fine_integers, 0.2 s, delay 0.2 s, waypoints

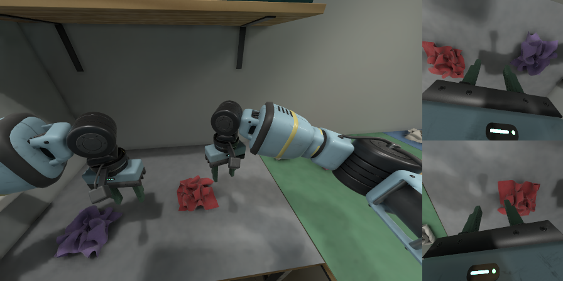R 539 -83 143, 0 -1 -100, -28 96 -1, 50. L 476 191 151, 1 1 -100, 0 100 1, 50. Base. Head -6 34. Camera 223 -9 503, 82 -8 -57, -10 -99 0
53926,-8255,14260,-4391,31085,-85,5012,47600,19113,15093,-9,31346,83,4991,0,0,0,-1005,6014

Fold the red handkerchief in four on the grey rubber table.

53008,-7927,13382,-8915,30091,-72,4612,47641,19080,15081,-8,31343,83,4991,-75,-16,0,-1076,5974
